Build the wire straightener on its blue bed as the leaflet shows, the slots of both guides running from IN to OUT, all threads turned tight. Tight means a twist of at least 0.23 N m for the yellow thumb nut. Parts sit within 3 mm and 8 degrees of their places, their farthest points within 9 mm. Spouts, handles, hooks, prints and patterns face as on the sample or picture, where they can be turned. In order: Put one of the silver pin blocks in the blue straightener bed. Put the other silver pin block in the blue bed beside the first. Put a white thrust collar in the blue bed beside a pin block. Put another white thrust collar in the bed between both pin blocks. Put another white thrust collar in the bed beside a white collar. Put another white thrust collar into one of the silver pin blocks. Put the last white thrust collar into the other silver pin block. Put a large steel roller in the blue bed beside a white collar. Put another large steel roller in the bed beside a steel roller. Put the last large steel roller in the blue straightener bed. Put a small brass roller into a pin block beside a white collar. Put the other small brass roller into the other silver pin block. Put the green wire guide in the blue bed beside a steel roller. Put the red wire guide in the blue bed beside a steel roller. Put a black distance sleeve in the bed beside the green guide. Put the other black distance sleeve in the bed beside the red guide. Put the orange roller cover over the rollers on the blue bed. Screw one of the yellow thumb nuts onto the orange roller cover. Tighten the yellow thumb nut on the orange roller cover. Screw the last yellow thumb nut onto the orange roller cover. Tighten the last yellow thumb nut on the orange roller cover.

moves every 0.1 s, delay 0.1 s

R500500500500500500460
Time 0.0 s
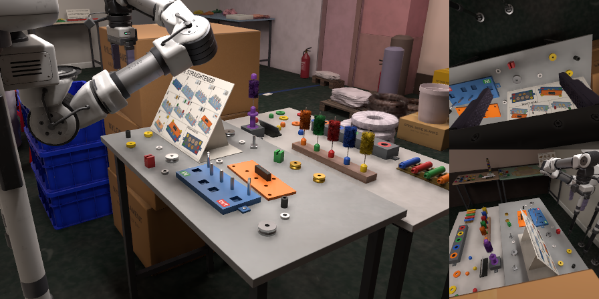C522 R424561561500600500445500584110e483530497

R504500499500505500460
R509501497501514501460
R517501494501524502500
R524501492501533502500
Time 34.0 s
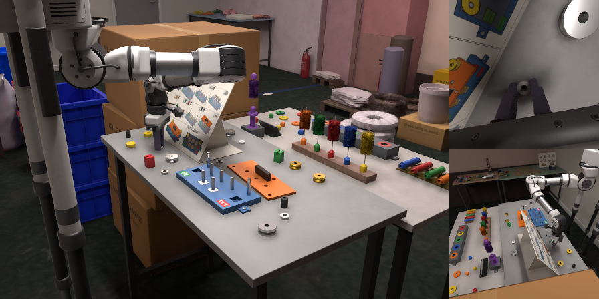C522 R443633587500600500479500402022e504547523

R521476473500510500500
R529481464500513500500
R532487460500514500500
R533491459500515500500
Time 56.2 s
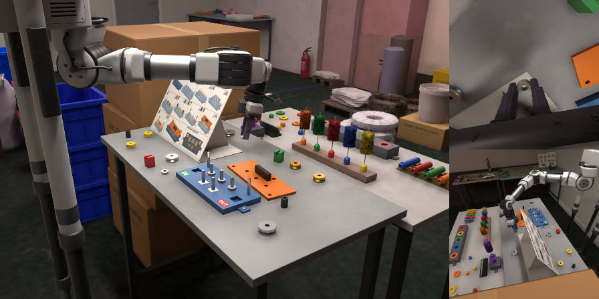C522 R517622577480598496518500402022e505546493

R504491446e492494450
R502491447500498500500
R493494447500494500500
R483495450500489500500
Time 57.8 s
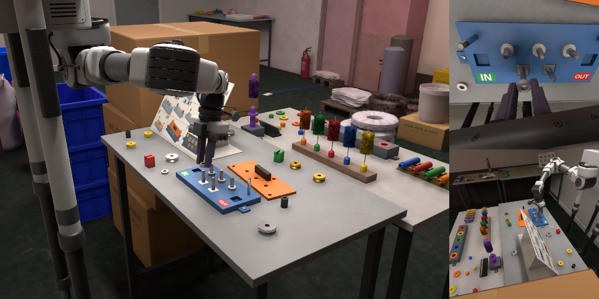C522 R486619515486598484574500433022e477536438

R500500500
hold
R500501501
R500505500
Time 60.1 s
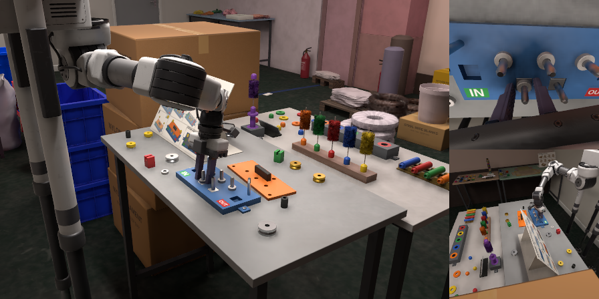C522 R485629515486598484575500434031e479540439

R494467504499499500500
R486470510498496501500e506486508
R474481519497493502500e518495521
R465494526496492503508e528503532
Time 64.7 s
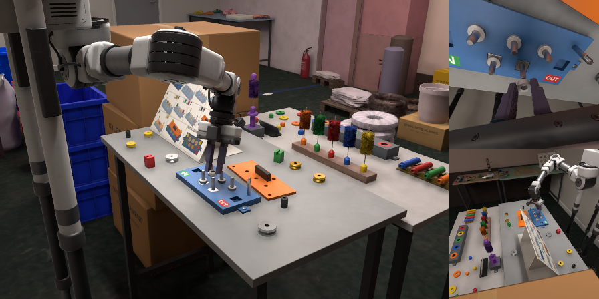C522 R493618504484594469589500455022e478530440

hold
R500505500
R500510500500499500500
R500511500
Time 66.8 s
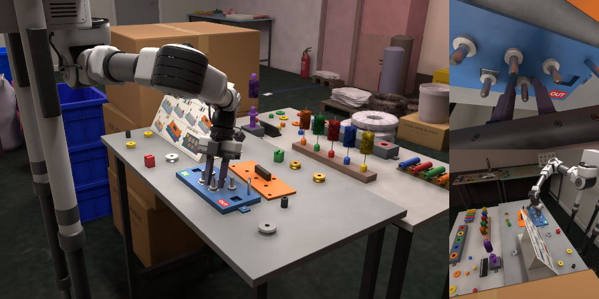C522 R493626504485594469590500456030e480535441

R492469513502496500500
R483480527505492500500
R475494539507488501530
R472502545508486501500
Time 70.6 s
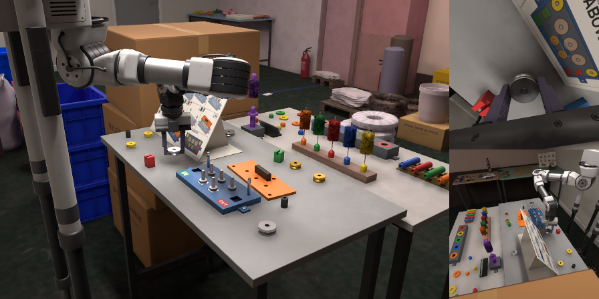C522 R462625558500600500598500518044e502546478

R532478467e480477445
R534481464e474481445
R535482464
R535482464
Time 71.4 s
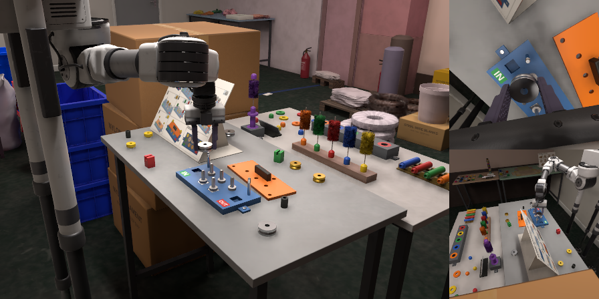C522 R489613529499600500598501518044e479533441

R508513492
R502510498
hold
hold
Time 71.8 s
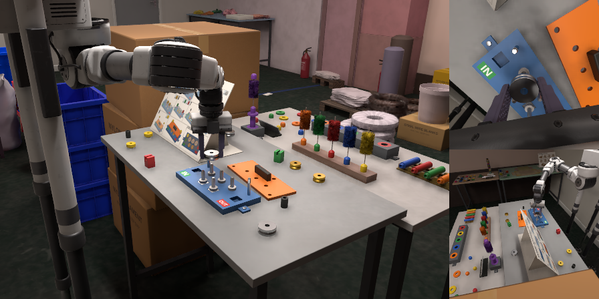C522 R491617527500600500598500518044e478535439

hold
R500507501500499500500
R500513501
R500513501
R500510500
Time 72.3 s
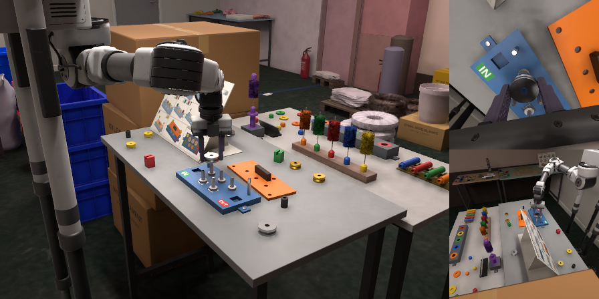C522 R491621527500600500598500519044e479537440

R500511500
R500514500
R500515500
R500513500
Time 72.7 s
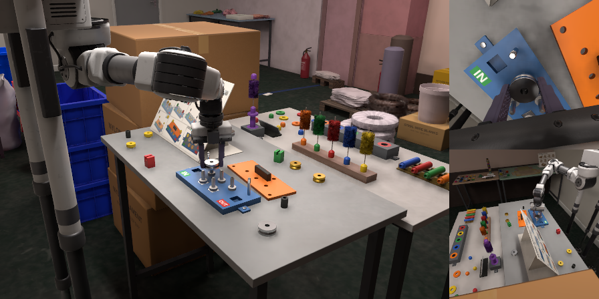C522 R491626527500600500598500519044e480540441

R500508500
hold
hold
R500501500500500500510
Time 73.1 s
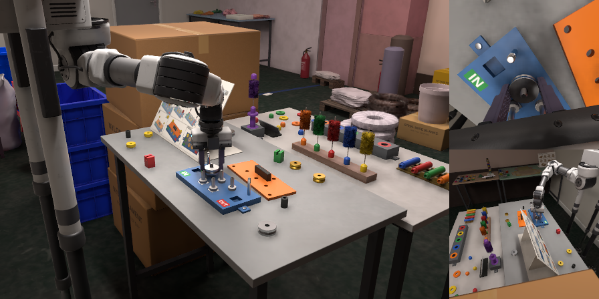C522 R491629527500600500598500519044e481541441

R500501500500500500508
hold
hold
R500498500
R500489500
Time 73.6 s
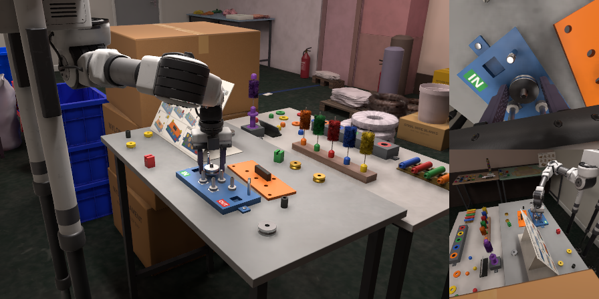C522 R491629527500600500598500519052e481541441

R502479501
R510471505500498500500
R521470510500497500508e505487507
R534480517500496500500e514495518
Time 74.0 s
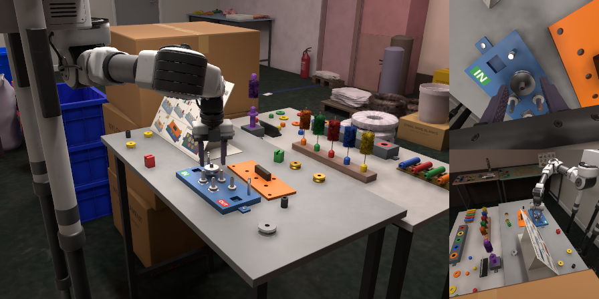C522 R494620528500600500598500521052e481535442

R544493523500495500500e521501526
R549501525500494500500e523506529
R549502526500494500500e522507530
R545502530500493499500e523509536
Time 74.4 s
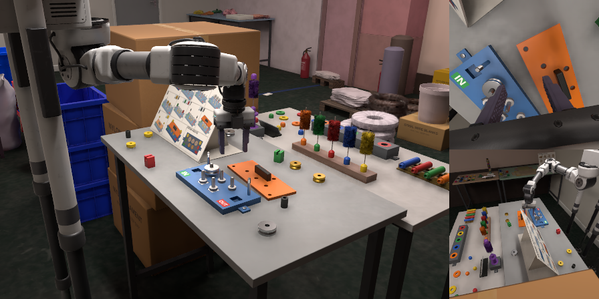C522 R512617538499600500596501528060e490537454

R540502536500493499500
R529502544500493499500
R518501551500494499500
R508501554500494499500
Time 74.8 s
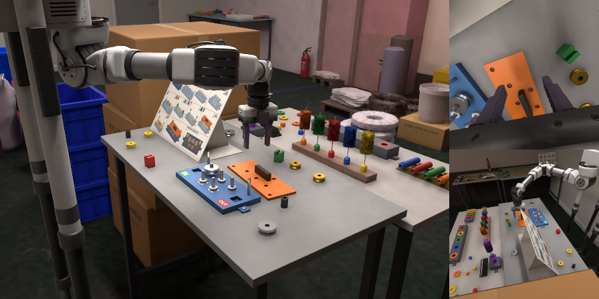C522 R527618554500600499593501538060e500540472

R501502555500495499500
R492502554500497500500
R484502552501498500500
R479502550
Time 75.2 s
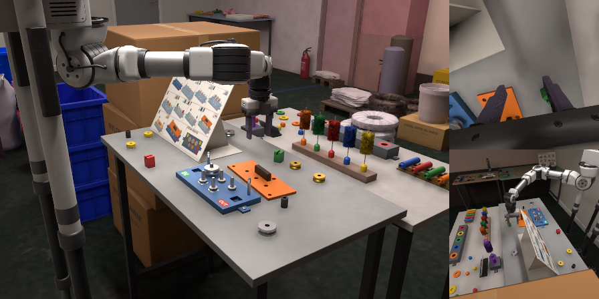C522 R527618577500600499590501543060e505542492

R476502550
R475503550
R475503549
R475503549500500500500
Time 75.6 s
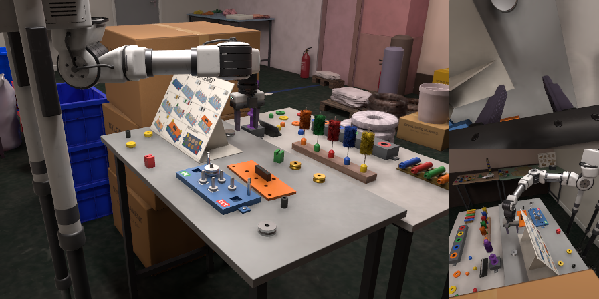C522 R517619598500600499590500544060e506544511

R475503548
R476505546
R480508540
R487511527
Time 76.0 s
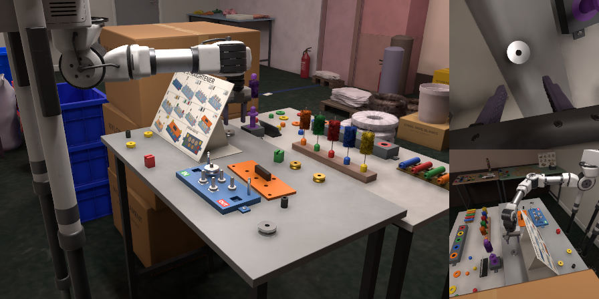C522 R507621618500600499590500543060e502546530

R493513514
R497509505
hold
hold
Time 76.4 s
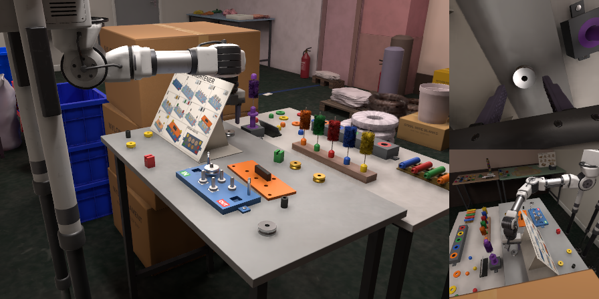C522 R504625624500600499590500544060e500548534

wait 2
Re500497501
R500500501e499484504
R499500501e497474507
Re495468509
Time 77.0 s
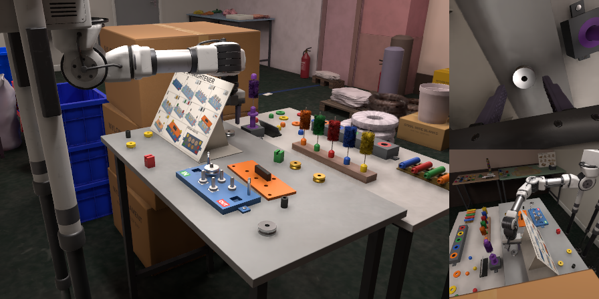C522 R504625624500600499590500544060e500542536

Re494471509
Re493473509
Re495484507
hold
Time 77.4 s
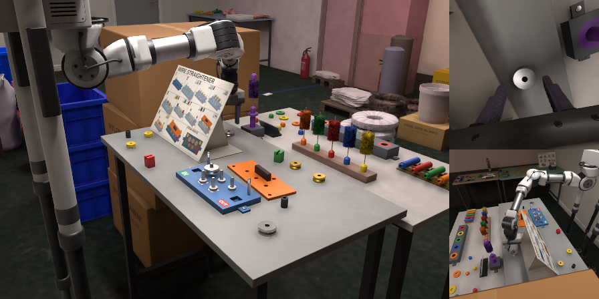C522 R504625624501600500590500544060e498532539

hold
hold
R501510500
R501519500
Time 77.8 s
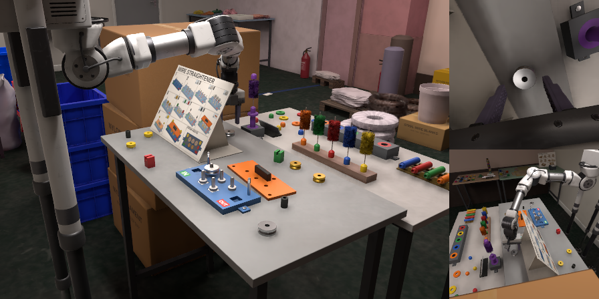C522 R504625624500600500590500544060e498533540

R501524500
R500521500500500500490
R500514499
R500506500
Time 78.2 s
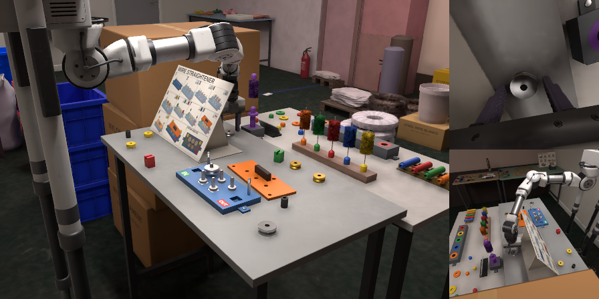C522 R504635624500600499590500544060e497538541

R500502500
hold
R500500500500500500460
R500500500500500500460
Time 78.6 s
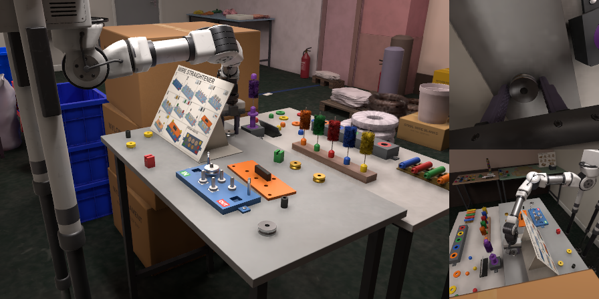C522 R504635624500600499590500544044e497538541

R500500500500500500490
R500500500500500500490
R500498500500500500490
R501490498
R503480494500501500500
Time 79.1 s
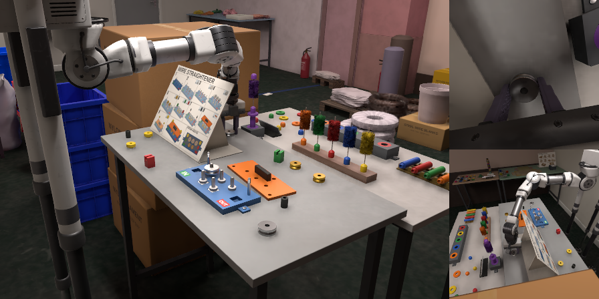C522 R504634623500600499590500544043e498537541

R510475482500502500500
R517475470500503500500
R522481460500504500500
R524488455500505500500e509482460
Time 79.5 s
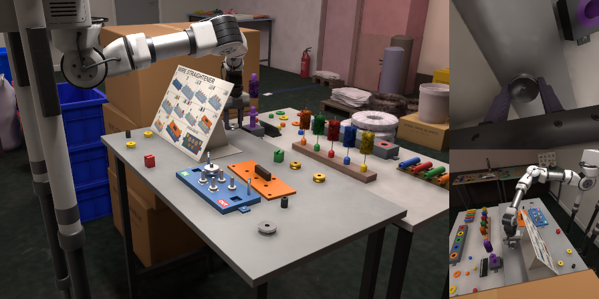C522 R510625612501600500592500540043e501529529

R525492453500505500500e507484460
R526492453500505500500e505486461
R525492453500505500500
R525492453499504500500
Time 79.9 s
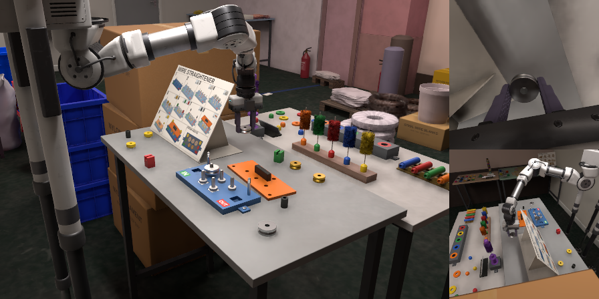C522 R521621592501600500594499533043e503523511

R525492454499504500500
R524492453500505500500
R516492451500506500500e497496456
R506493449500505500500e495499452
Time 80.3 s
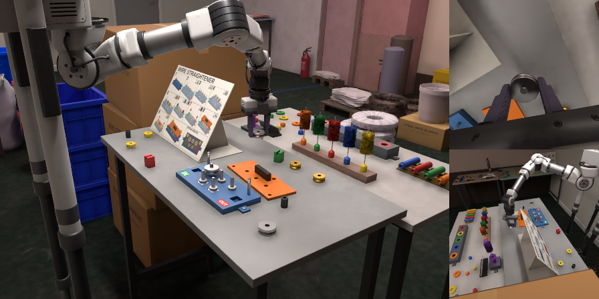C522 R530618572501600500597499526043e502520494

R491495450500505500500e491496452
R479496452500505501500e488498451
R472496454499505500500e485498452
R471497455499505500500e482502450
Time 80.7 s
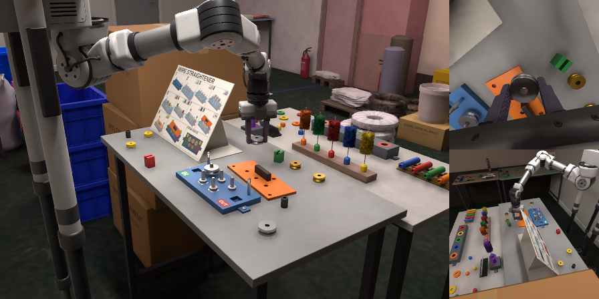C522 R523616551501600499598500519043e496519473

R470497456500505500500e479500454
R470498455500505501500e476503453
R471497455500504501500e472504453
R471498456500504501500e469500457
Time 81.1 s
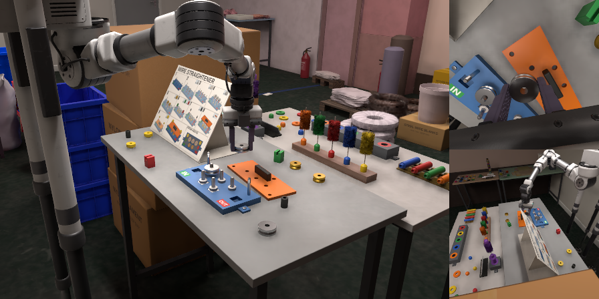C522 R510615532500600500599500512043e486520452

R472499458500505500500
R475501463500504500500e469500466
R482504473499503500500e477512471
R490506484e487514482
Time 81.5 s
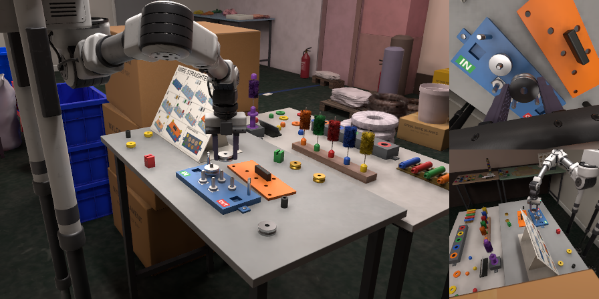C522 R500616517501600500600499506043e473520438

R496504493
R498501498500500501500
hold
hold
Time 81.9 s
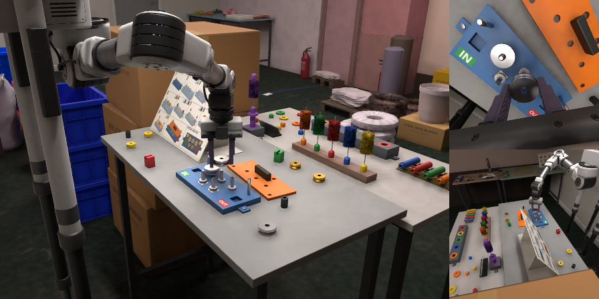C522 R499617515500600499600500506043e471522436

R500507500
R500514500
R500514500
R500510500
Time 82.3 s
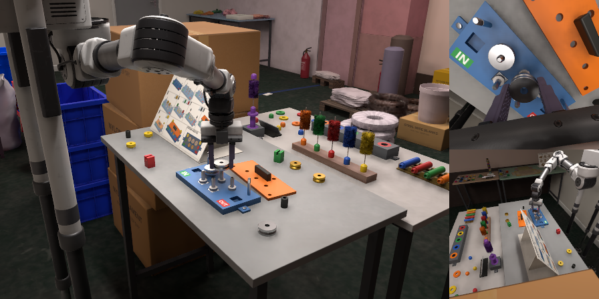C522 R499622515500600500600500506043e473525436

R500511500
R500514500
R500515500
R500513500
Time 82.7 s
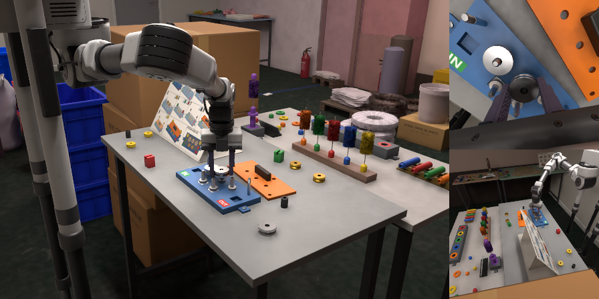C522 R499627515500600499600500506043e474528437

R500508500
hold
hold
R500501500500500500510
R500501500500500500508
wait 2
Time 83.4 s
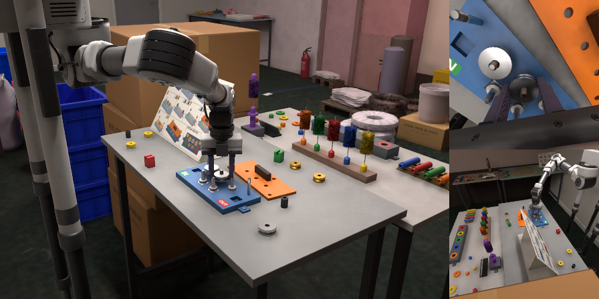C522 R499629515500600500600500506043e475530437

hold
hold
R500494499
R501483498
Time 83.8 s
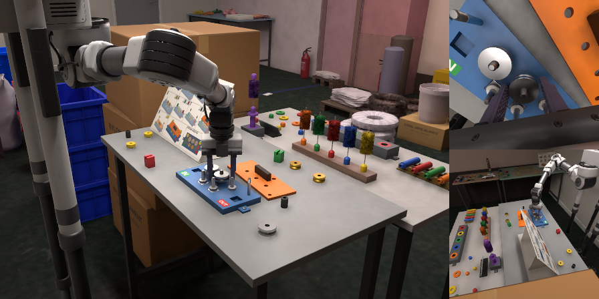C522 R499629515500600500600500506051e475529437

R504474491500501500500
R510470480500503500500
R516476467500504500500
R522487457500506500500
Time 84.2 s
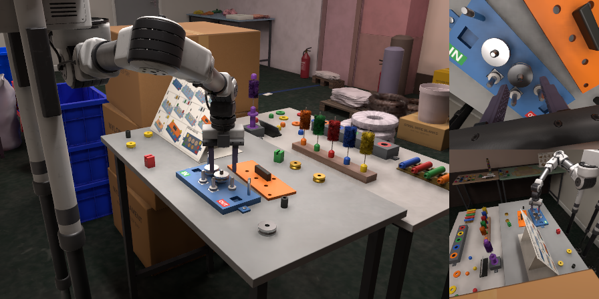C522 R501618509500600500600500503051e466521432

R524496452500507500509
R525500451500507500500
R525501450500506500500
R525502450500507500500
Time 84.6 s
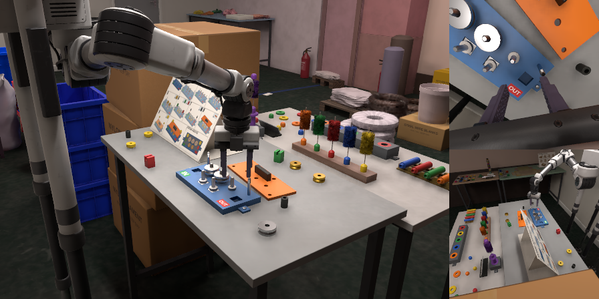C522 R511617489500600500600500494060e455521426

R525503450500507500500
R525504451499507500500
R523510455499506500500
R519519463500505500500
